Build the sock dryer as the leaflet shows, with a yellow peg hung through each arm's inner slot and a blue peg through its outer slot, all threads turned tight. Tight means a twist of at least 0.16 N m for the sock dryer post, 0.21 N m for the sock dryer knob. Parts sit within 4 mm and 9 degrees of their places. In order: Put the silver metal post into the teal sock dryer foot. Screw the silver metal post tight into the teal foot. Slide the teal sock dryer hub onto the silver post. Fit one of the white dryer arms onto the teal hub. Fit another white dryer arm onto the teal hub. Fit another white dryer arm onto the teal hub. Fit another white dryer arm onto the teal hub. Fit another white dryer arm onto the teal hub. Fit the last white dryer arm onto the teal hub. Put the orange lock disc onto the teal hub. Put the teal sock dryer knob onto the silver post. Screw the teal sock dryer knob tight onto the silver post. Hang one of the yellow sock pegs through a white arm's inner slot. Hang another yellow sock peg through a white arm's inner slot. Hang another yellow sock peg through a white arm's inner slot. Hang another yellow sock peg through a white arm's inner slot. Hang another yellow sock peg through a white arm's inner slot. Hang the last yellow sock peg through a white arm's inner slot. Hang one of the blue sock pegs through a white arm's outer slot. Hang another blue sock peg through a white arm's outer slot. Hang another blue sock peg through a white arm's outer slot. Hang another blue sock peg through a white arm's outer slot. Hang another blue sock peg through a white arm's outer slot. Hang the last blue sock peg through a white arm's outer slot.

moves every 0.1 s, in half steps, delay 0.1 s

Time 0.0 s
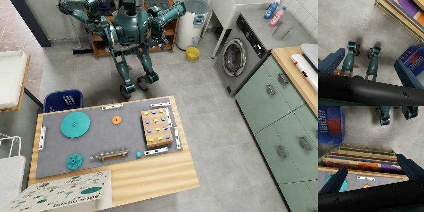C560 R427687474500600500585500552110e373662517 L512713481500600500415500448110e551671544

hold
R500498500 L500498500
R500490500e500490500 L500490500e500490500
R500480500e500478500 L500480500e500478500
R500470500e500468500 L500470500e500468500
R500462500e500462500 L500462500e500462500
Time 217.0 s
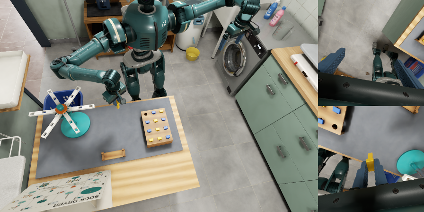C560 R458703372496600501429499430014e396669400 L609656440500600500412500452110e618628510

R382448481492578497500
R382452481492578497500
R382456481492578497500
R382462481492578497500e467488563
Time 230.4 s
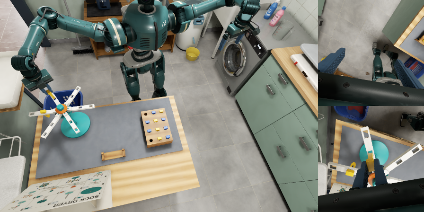C560 R372699382500600500575500566014e375642457 L609656440500600500412500452110e618628510

hold
hold
R500502500
R500514500
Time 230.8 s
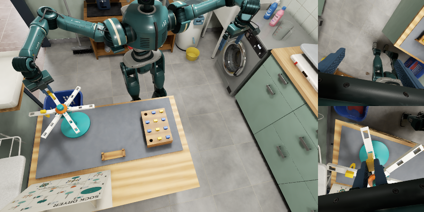C560 R372700382500600500575500566014e375642457 L609656440500600500412500452110e618628510

R500526500
R500538500
R500544500
R500542500
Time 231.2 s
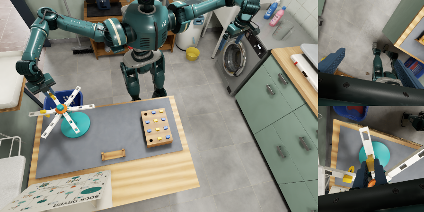C560 R372707382500600500575500566014e375643457 L609656440500600500412500452110e618628510

R500532500500500500510e497512497
R500516500
hold
hold
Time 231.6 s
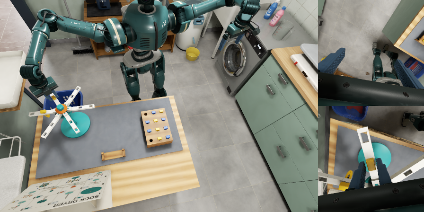C560 R372712382500600500575500566024e374645456 L609656440500600500412500452110e618628510

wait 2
R500484500
R502466499500496500509
R516454498500486500500
R536450494500470500500
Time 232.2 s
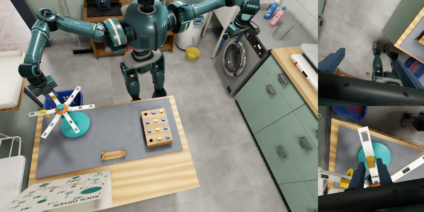C560 R372709381500600500574500567031e374644456 L609656440500600500412500452110e618628510

R565456489499446498500e498506490
R592466482498422494500e495516478
R612480478495406493500e495522467
R623494478494398491500e496528454
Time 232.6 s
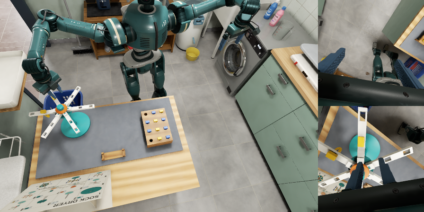C560 R386699379502600500542499591033e374645454 L609656440500600500412500452110e618627510

R625506479493396492500
R626516481491394495500
R626526481490394496500
R627534483488394496500
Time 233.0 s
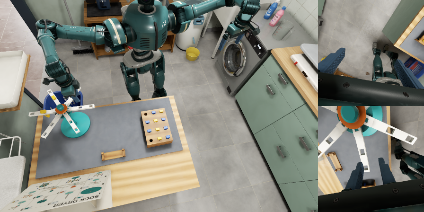C560 R414700375508600499463504593033e374651442 L609656440500600500412500452110e618628510

R626540486488394498500
R626544486489396500500
R626550486487396501500
R625556488488394503500
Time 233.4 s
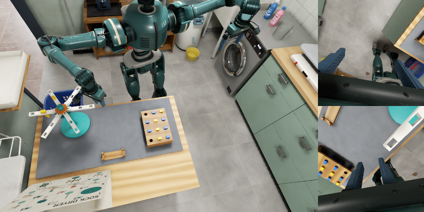C560 R442708372511599498407511536033e380659422 L609656440500600500412500452110e618628510

R625558490489394505500e572564402
R624558491490396506500e589556406
R624556493491396506500e600558416
R625558495492394507500e611558427
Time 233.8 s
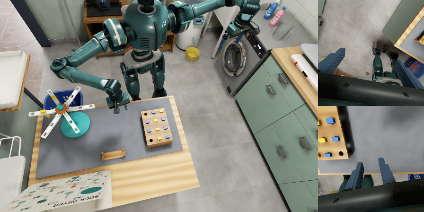C560 R470721370509600499410507456033e396673399 L609656440500600500412500452110e618628510

R624558497495394509500e619546437
R621554496497396508500
R613548497499404507500
R600542501499416507500
